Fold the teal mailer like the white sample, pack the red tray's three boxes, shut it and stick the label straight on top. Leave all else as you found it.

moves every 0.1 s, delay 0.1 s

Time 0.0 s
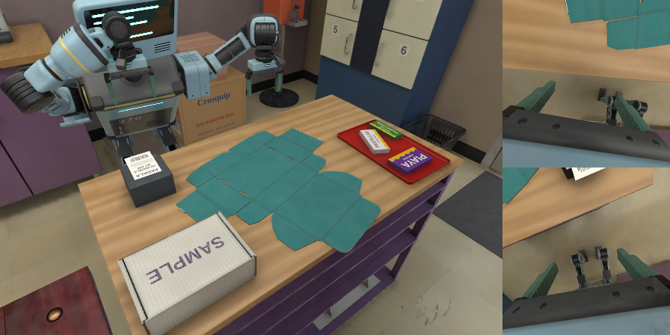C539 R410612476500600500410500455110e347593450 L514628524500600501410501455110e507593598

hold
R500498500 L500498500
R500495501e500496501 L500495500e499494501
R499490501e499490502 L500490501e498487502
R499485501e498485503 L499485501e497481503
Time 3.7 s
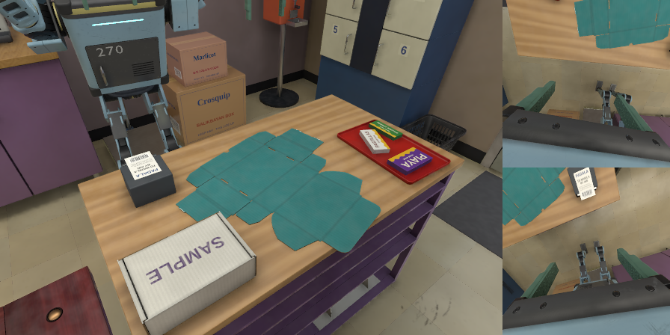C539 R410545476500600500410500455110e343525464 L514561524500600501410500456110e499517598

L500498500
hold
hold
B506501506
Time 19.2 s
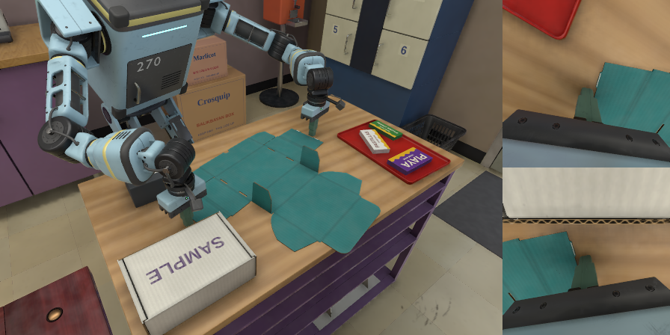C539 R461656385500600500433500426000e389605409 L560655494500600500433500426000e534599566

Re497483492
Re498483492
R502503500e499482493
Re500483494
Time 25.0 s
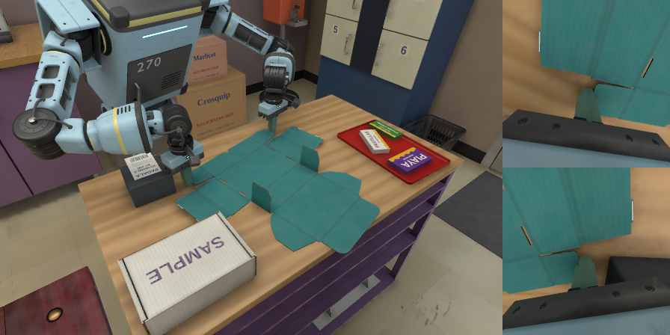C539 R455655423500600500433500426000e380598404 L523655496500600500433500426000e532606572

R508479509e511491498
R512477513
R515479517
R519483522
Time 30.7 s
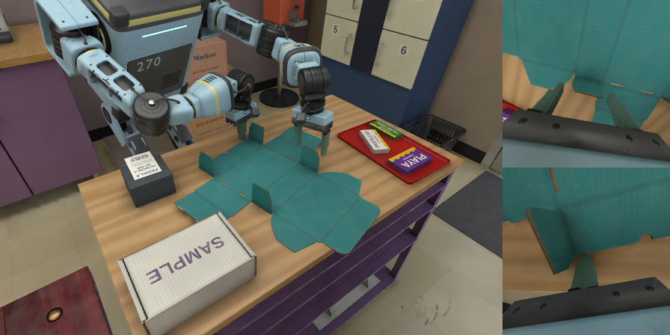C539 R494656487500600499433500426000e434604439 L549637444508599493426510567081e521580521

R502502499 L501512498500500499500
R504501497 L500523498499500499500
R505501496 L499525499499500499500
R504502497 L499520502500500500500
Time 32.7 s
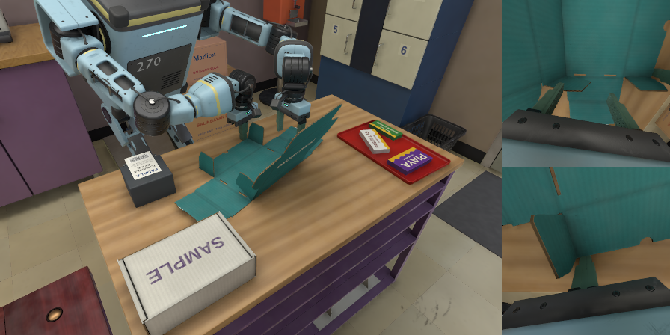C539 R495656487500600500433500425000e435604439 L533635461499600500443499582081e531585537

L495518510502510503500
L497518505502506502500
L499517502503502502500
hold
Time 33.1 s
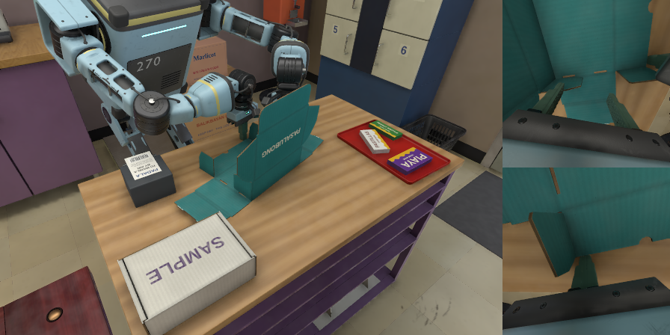C539 R495656487500600500433500425000e435604439 L530638465499600499456500590080e532586542

hold
R510484503497501495500 L501513501504502502500
R519467506494502490500 L502513500504503502500
R518467503493502488500
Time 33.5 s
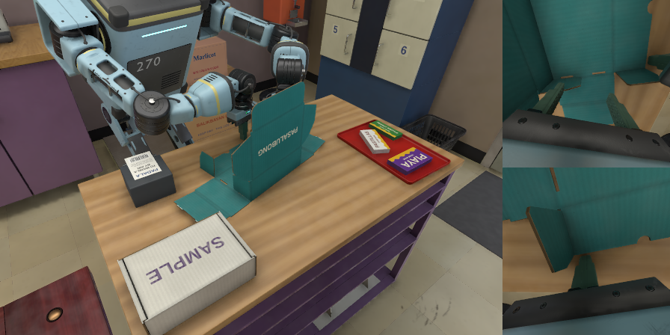C539 R496654487503600498433500426000e435603439 L530638465499600499457500590080e532586542

R513479494493501487500
R513483487494499487500e498488488
R517482483494499487500
R521485479493499487500
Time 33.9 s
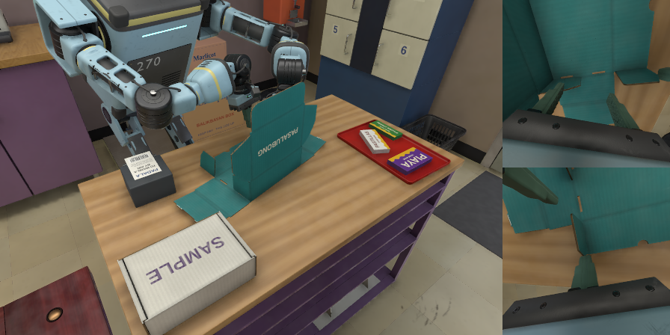C539 R502642487521597488433506426000e437597438 L531638464500600499458501591080e532586541

R523489477493498487500
R525495474493499488500
R521500477494500490500
R498505500498500497500e498501498
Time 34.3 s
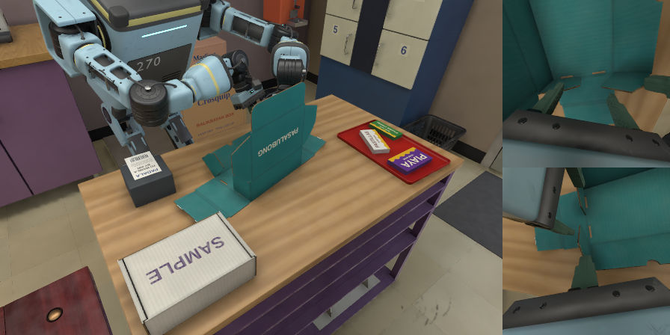C539 R511636479540590480436512424000e436593434 L531638464500600499458501591080e532586541

R472511523502501505500e499507503
R459524527504501509500e494517503
R459534518505501509500e488523499
R474538508505501507500e488521499
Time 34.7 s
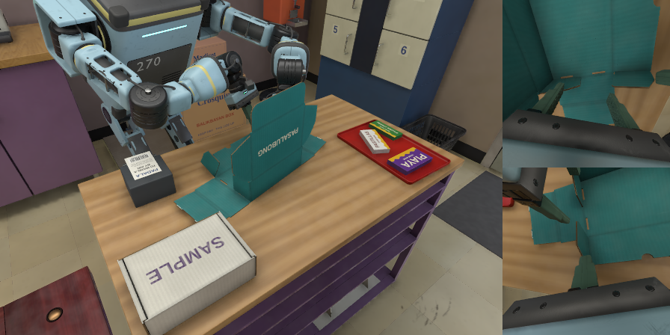C539 R503641484538591481436511424000e435597434 L531638464499600499458501591080e532586541

R492534501504500504500
R507515493501499497500
R513496488498498491500
R513485487497496487500
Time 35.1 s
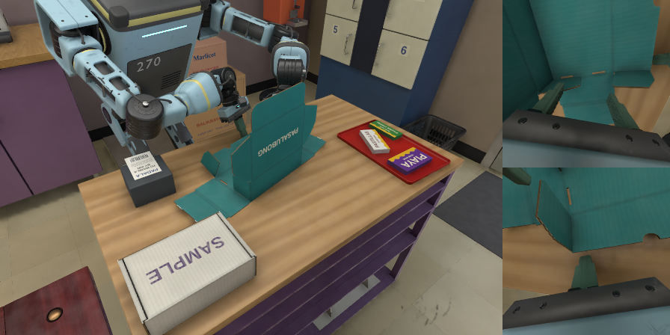C539 R497653485534593485435512425000e430603433 L531638464499600499458501591080e532586541

R512483488497496486500
R514484485498496487500
R516486484499496488500
R517489483500496489500e490494487
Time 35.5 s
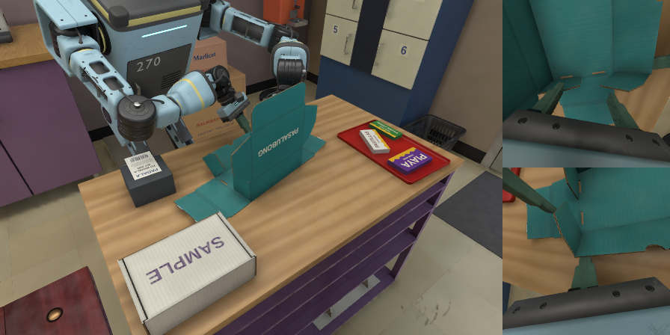C539 R502646481552584485443521421000e427602428 L531638464500600499458501591081e532586541

R516493483500496491500e491494488
R515496484500498495500e495495492
R514497486 L499512502504500503500
R512498489 L499510501506496505500
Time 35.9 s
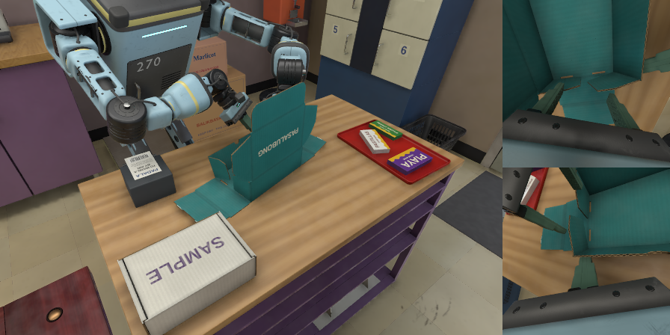C539 R507643476562577488450528418000e423600423 L531638464500600499458501591080e532586541

R508500491 L499508499509491506500
R505500494 L498508498510486506500
L496508498510482506500
L495509499507480503500
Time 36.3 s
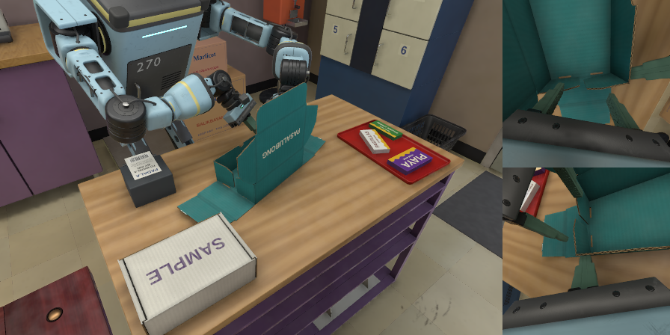C539 R510642473562577488450528418000e423599423 L530637463495600504448494585080e530586537

L496511500504481500500
L497515501499487496500e501505506
L498517502495494494494
L499516502497498496500
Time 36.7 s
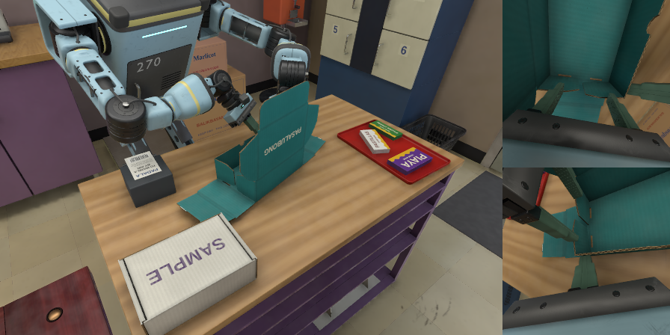C539 R510642473563577488450528418000e423599423 L528637461496600503429495570080e530586536

L500516502
R501501500 L500516502
hold
hold
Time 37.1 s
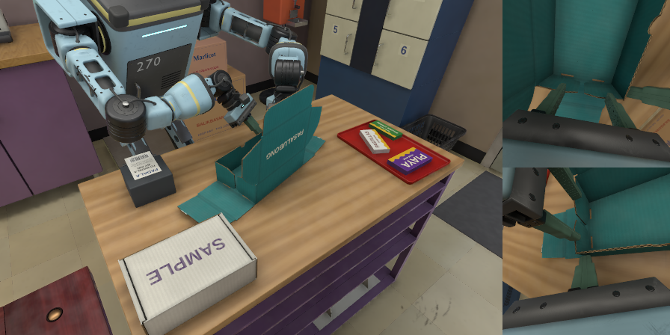C539 R511642473563577488450528418000e423599423 L529637461500600500427500569073e530586537

hold
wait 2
R502501499
hold
hold
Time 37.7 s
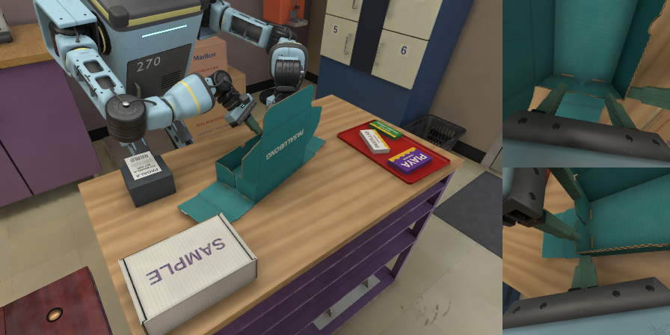C539 R511642472563577488450528418000e423599423 L529637461499600500427500569073e530586537

hold
R490498498
R477496495
R465495488500500502500
R458495479500501505500e470492476
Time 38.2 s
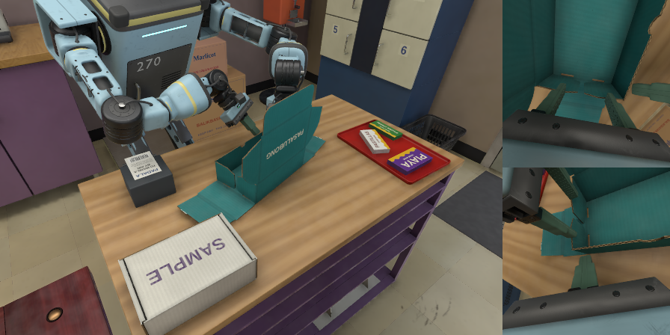C539 R506641472563577488450528418000e420599420 L529637461499600500427500569073e530586537

R459497469501502508500e467486474
R462500462501502511500e465484475
R464502458501502513500e464484478
R465503457502502513500e464484481
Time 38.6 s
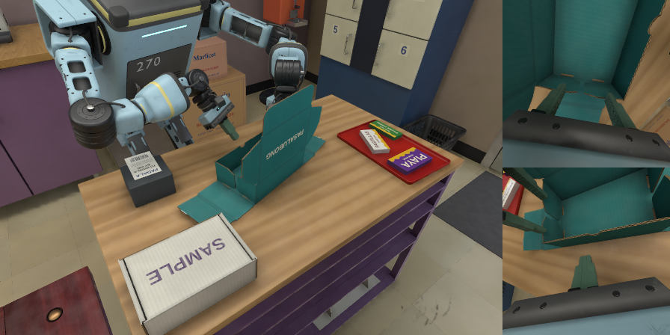C539 R488639460554583487445523419000e406594410 L529637461499600500427500569073e530586537

R466503457502502513500e464484483
R466503458501502513500e465485486
R465502458501503513500e466485489
R465503457501503513500e467486491
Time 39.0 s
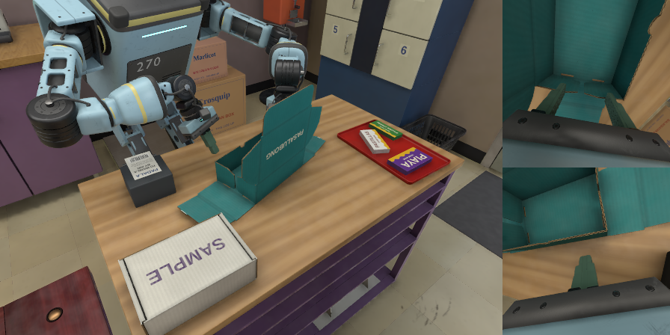C539 R473640441537592488440514421000e391588402 L529637461499600500427500569073e530586537

R466503457501502513500e468487493
R468503457502502512500e471489496
R476504453504502510500e476492498
R484507449505501508500e483494499
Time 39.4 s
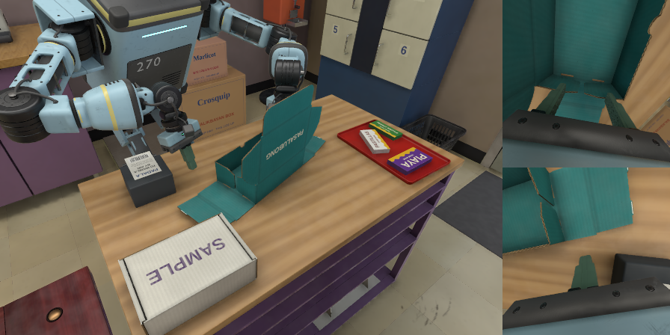C539 R458641423519597489435504424000e377582399 L529637461499600500427500569073e530586537

R494508447507500506500e492495499
R502509447508500504500
R506510447509500503500
R508512451508499503500
